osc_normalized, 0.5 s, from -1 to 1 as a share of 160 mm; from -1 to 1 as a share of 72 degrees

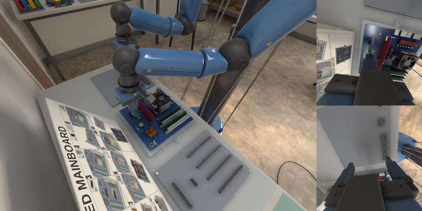R 411 -279 126, 0 0 -100, -100 0 0, 94. L 531 -49 104, 0 -4 -100, -100 0 0, 0. Base. Camera 675 271 556, -40 -47 -78, -78 62 3

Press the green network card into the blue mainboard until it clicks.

[0.000, 0.000, 0.000, 0.000, 0.000, 0.000, -0.99, 0.016, -0.186, -0.126, -0.002, -0.002, 0.001, 1.00, 0.000, 0.000, 0.000]
